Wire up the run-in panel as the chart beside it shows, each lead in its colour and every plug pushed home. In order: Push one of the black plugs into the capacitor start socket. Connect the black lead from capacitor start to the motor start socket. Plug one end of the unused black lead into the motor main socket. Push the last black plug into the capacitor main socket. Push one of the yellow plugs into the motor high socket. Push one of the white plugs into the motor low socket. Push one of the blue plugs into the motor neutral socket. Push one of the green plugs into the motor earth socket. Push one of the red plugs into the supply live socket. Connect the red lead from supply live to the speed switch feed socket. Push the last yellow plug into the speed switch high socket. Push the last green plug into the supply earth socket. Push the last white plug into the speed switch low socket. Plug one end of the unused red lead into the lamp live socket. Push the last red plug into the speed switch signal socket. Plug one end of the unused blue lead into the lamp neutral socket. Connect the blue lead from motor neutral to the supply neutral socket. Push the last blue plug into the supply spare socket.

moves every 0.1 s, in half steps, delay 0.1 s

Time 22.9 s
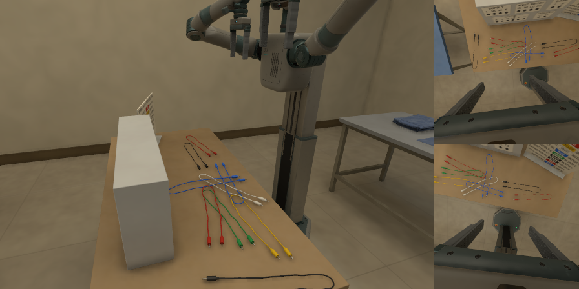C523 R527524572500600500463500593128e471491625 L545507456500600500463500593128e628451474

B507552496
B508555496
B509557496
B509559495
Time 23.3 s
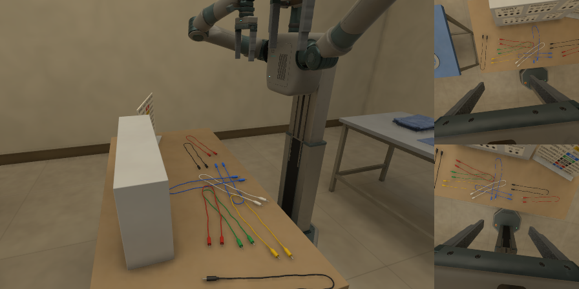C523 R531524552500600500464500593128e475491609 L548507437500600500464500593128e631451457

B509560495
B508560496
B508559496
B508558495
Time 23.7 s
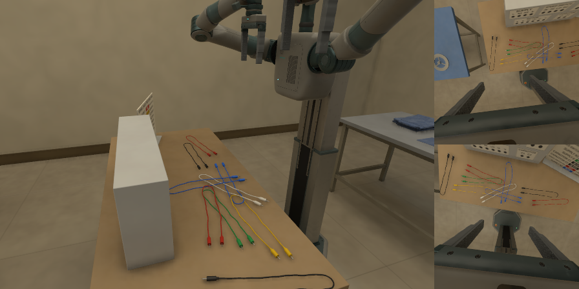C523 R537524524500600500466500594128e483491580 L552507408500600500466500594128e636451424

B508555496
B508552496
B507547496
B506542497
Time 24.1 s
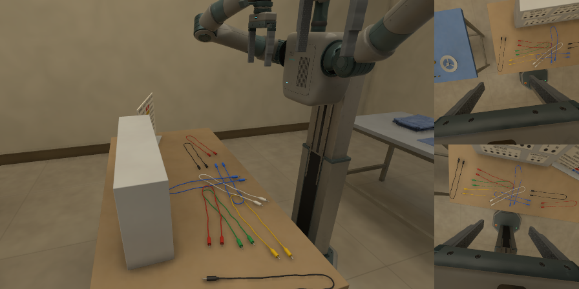C523 R541524505500600500467500594128e486491563 L555507388500600500467500594128e638451406

B506537498
B505531498
B503525498
B502518498
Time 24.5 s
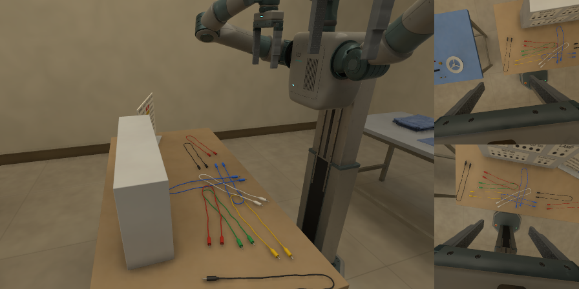C523 R543524490500600500468500595128e489491548 L556507374500600500467500595128e640451390

B502511499
hold
hold
hold
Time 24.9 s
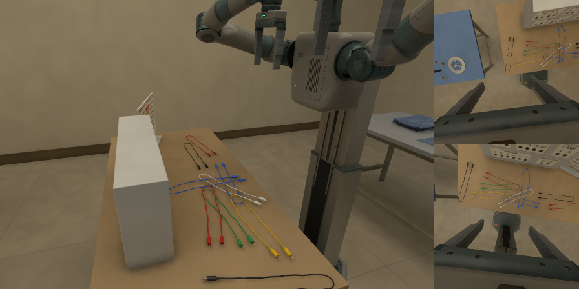C523 R544524487500600500468500595128e490491543 L557507370500600500468500595128e640451384

hold
hold
hold
L503500500
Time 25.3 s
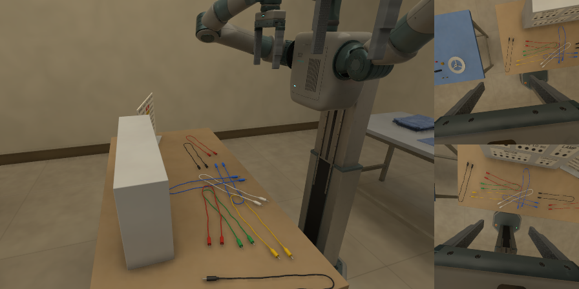C523 R544524487500600500468500595128e491491543 L556507371500600500468500595128e640451384

L504504502
R500498508 L507512496
L514526486499500501500
L520542475
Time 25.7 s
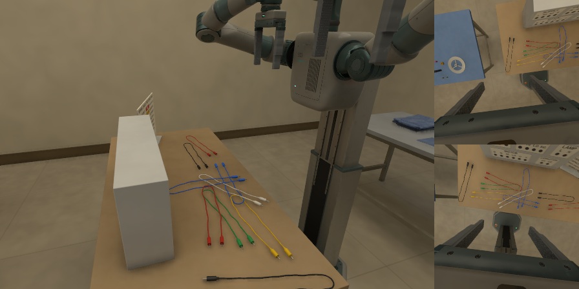C523 R543524487500600500468500595128e491490543 L557508369500600500468500595128e641452384

L525558465497500503500
L528574460498500504500
L528590460497502506500
L525602462497504506500e532588456
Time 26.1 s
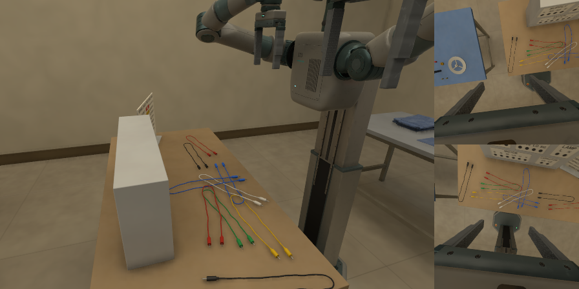C523 R544524487500600500468500595128e491491543 L561518363498600499468500595128e645459380

L521614469497506506500e531600454
L515626475497508506500e528610454
L507636485497512508500e527622455
L497640497497514511500e522628460
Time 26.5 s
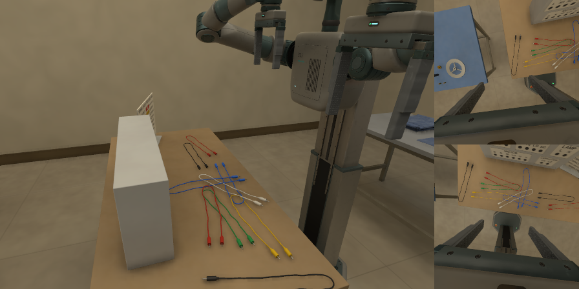C523 R543524487500600500468500595128e490491543 L564538357495600498471500596128e651474372

L487642512498518513500e515634464
L475640526500520514500e506634469
L462636541498522516500e496638473
L452628557498524518500e491640479
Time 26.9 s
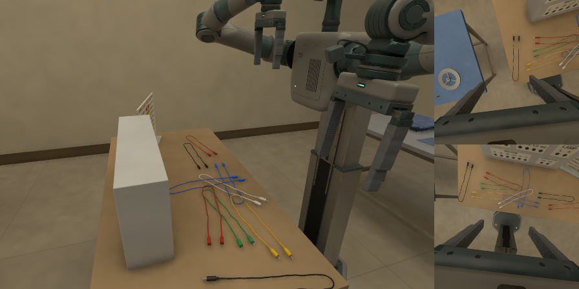C523 R544524487500600500468500595128e490491543 L561561358488599498481499598128e654496366

L443618571498526521500
L436604580499526523500
L431590587499526523500e470634495
L428574593501526524500
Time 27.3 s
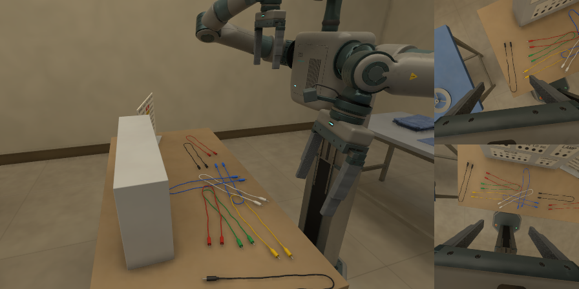C523 R543524487500600500468500595128e490491543 L552581369477597500495499600128e653516363

L428558593501524524500
L433546592499522523500
L438534586501520521500
L449524579501518518500e467568509
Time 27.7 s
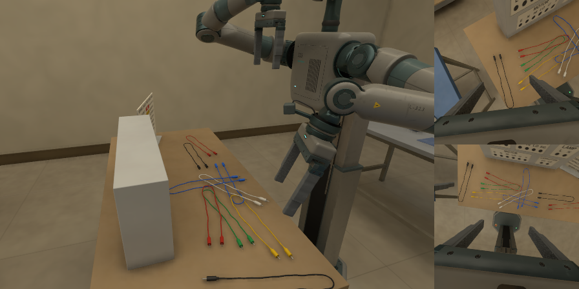C523 R543524487500600500468500595128e491491543 L540591383465594504508499600128e647536364

L457514565501514516500
L469508552501510513500
L481504535500508508500
hold
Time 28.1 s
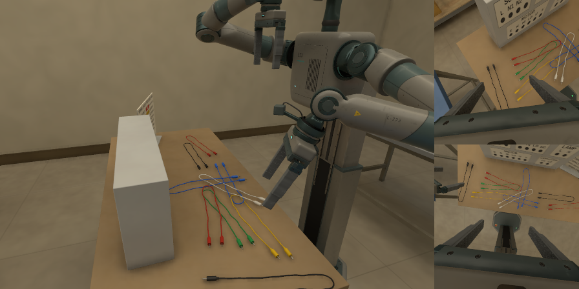C523 R543524487500600500468500595128e491490543 L533594393458591507516500599128e642546365

L497498508500502503500
L500498506
hold
hold
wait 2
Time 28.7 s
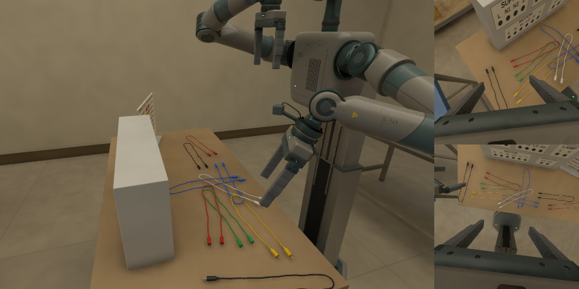C523 R543524487500600500468500595128e491491543 L532594395457590508517500598128e642547365

L503496506
hold
hold
L503496503
L503496503
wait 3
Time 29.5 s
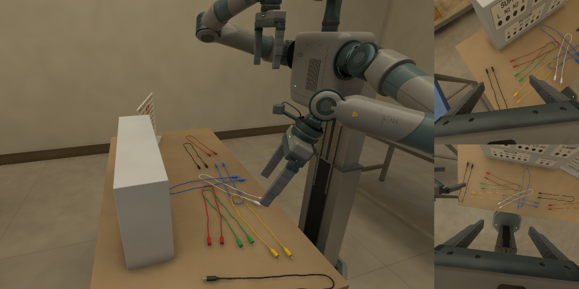C523 R543524487500600500468500595128e491491543 L533594395457590508517500598128e642547365

R504500504500502497500
R508502506500504494500
R514504509499506487500e491512514
R521504513499510482500e488514522
R528504518498514474500e484518532
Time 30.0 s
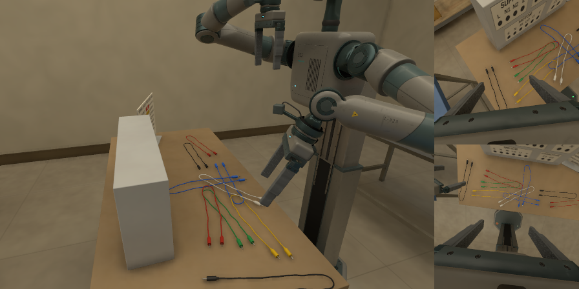C523 R545525487506600500471502596128e490492545 L533594395457590508517500598128e642547365

R536504521499518467500e481526538
R542500521500524459500e479530545
R549496522501528452500e476536556
R553488524503532445500e474540566
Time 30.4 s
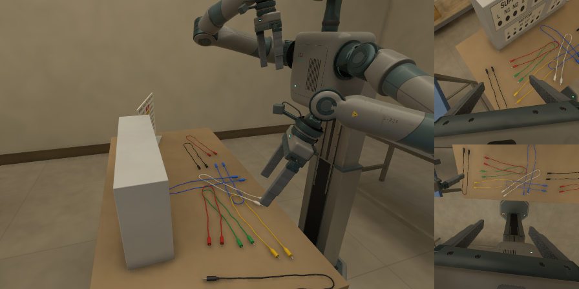C523 R550525490523597498481506598128e487494550 L533594395457590508517500598128e642547365

R557478525504538438500e476544573
R559464524507542432500e475550579
R556450521510548427500e478554584
R549434517515552420500e481558593
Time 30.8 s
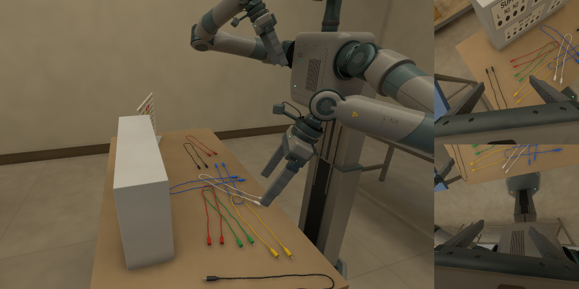C523 R559522493553584492505506600128e483500561 L533594395457590508517500598128e642547365

R539420512518554414500e485560600
R524406505521558409500e490560606
R504392499526560403500e494564616
R479384492531562399500e501566617
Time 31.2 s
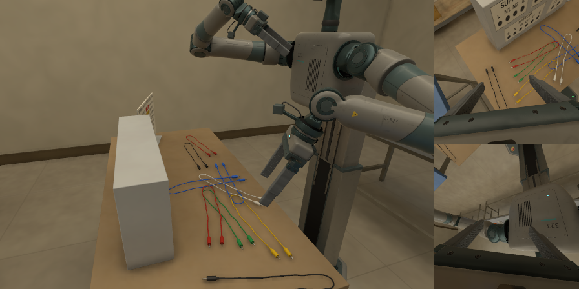C523 R565509494582553478534486593128e480509577 L533594395457590508517500598128e642547365

R451382486534564393500e508568625
R417384480538564389500e515568623
R385392477541564386500e522566625
R352408478543564382500e531562625
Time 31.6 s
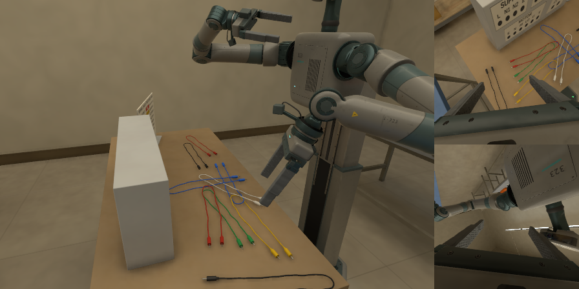C523 R557490491588508452544445571128e481518597 L533594395457590508517500598128e642547365

R324432483543564379500e539554625
R299460492541564378500e548550626
R281492504541562378500
R269526518541560378500
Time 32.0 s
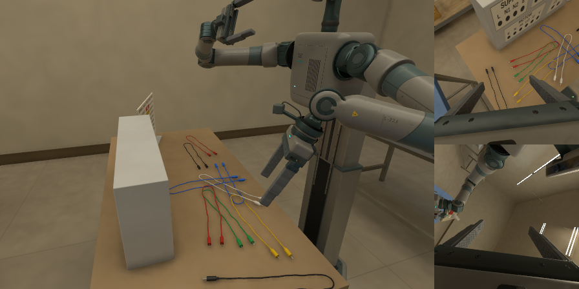C523 R528480488558473423514410541128e487526618 L533594395457590508517500598128e642547365

R267562534538560378500
R274594552537560379500
R289622571534560382500
R307644590533558386500
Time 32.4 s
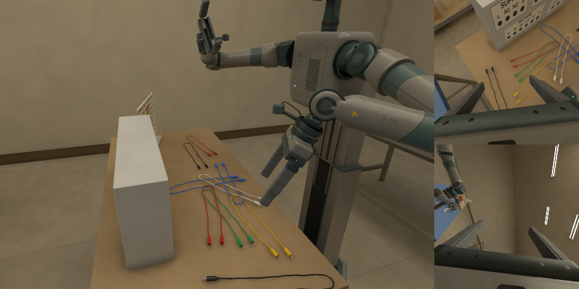C523 R491489494507470405461412525128e497532637 L533594395457590508517500598128e642547365

R332662605530558392500
R358672618528556399500e571498584
R386676627528554404500e568496571
R415676631525552410500e566490570
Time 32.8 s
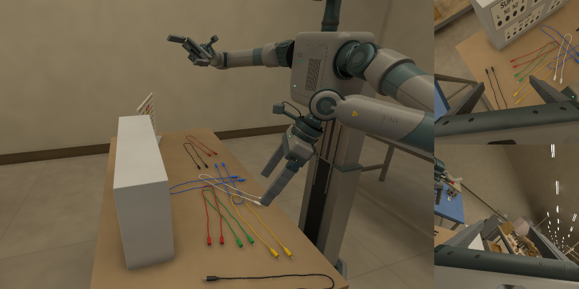C523 R463515510465495406424444532128e509533652 L533594395457590508517500598128e642547365

R442668633523550417500e561486558
R463656629522548427500
R483642624520544434500
R496624614518538441500
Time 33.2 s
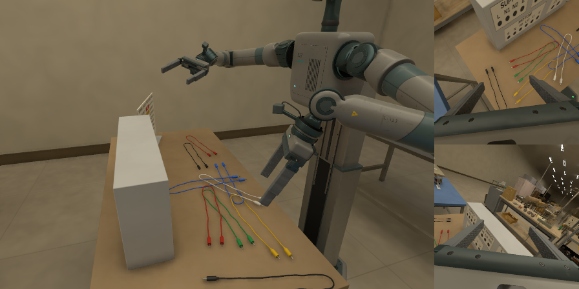C523 R453542531446527420416477549128e520531663 L533594395457590508517500598128e642547365

R506608605515534449500
R512590591515530458500
R515572574512524466500
R514552556509518475500
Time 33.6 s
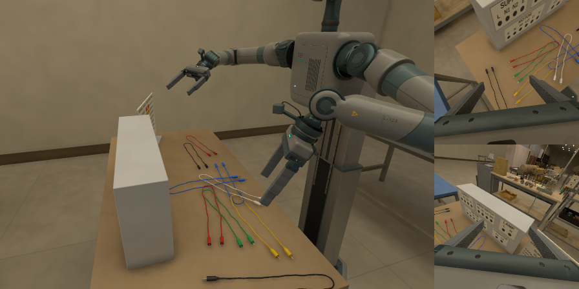C523 R453560548442549434423495564128e527529669 L533594395457590508517500598128e642547365

R512534538508512482500
R509520521
hold
hold
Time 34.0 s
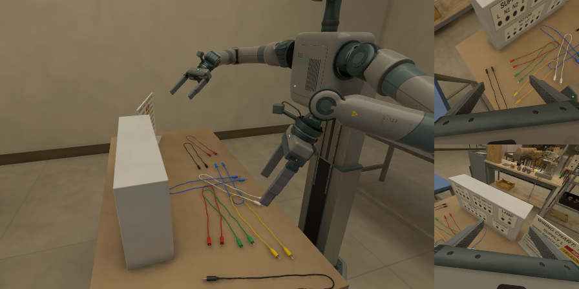C523 R455566554443557440427500568128e530527671 L533594395457590508517500598128e642547365

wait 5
R504496502
hold
hold
hold
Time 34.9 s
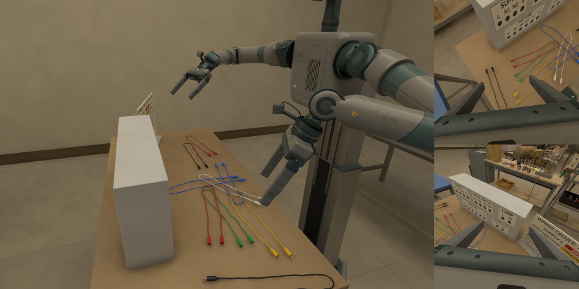C523 R455566554444557440427500569128e530527671 L533594395457590508517500598128e642547365

R501498501500500500460
R504506502500498500460
R507518499500492497460
R514544495504482496460
R521566491507472493460
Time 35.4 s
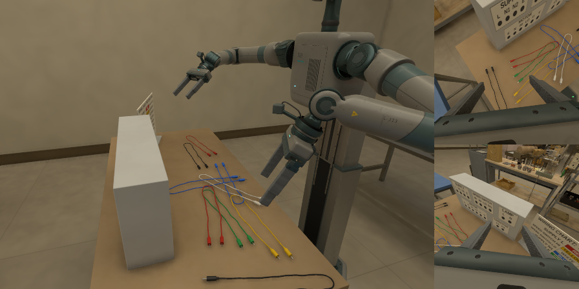C523 R456567554445557440426500568086e530527671 L533594395457590508517500598128e642547365

R527588488510464493477
R531600487512460492500
R534606487513458493500
R536610488513456493500
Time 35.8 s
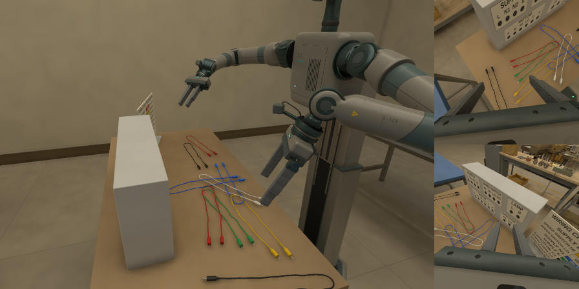C523 R460582552461564433414500551034e528531670 L533594395457590508517500598128e642547365

R536610488514456495500
R534610490514456495500
R534610490516454496500
R534608490514454498500
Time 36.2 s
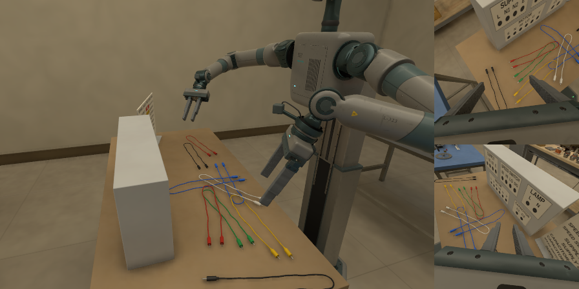C523 R465598550478569431405500531034e525535667 L533594395457590508517500598128e642547365

R536610491514454498500
R534610492516456499500e460546452
R534610492517456500500
R531610492516456502500
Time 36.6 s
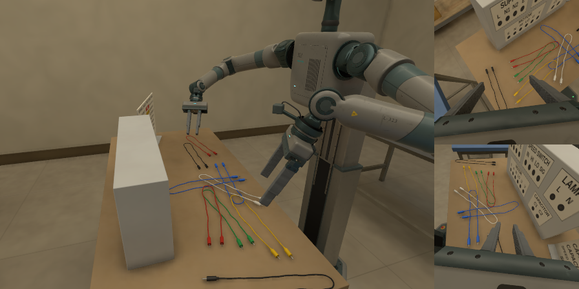C523 R470617548497575434400501506034e519543660 L533594395457590508517500598128e642547365

R531612489516456502500
R530610488514460503500
R526596481510472502500
R520574478507484502500
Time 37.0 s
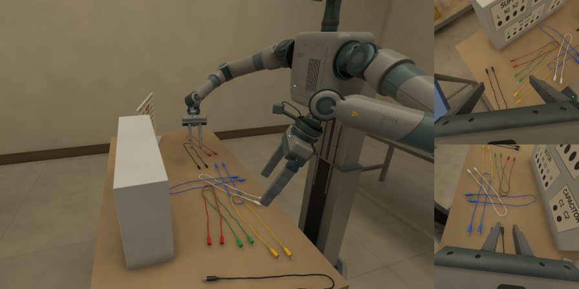C523 R475635547511580441402500481034e514551651 L533594395457590508517500598128e642547365

R513546482
hold
hold
hold
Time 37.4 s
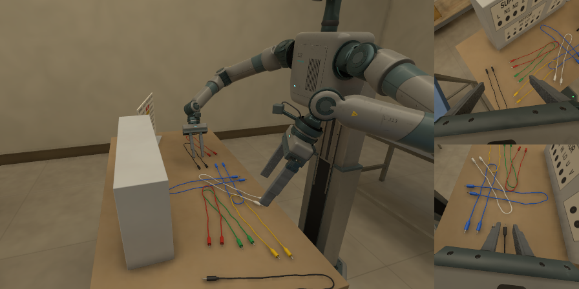C523 R477645544515582444403501474034e511557646 L533594395457590508517500598128e642547365

hold
R500518503499494501496e493506487
R501538504499486501500
R501558507500482500500
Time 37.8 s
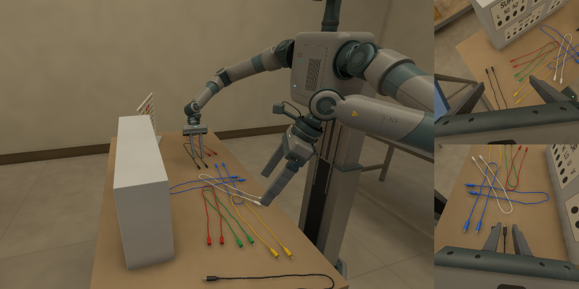C523 R477646544516582444404500473030e511557646 L533594395457590508517500598128e642547365

R501564507500482500500
R503558506
R501546504
R501528501501498501500
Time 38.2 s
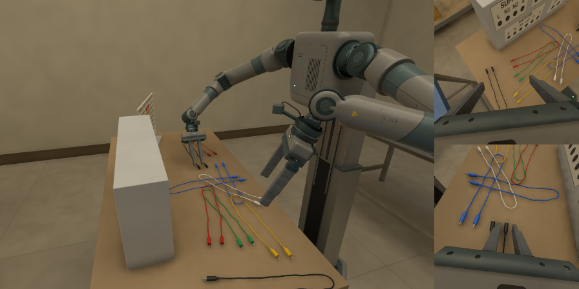C523 R477656544521581446407500464030e510562641 L532594395457590508517500598128e642547365

hold
hold
R501500501500500500470
hold
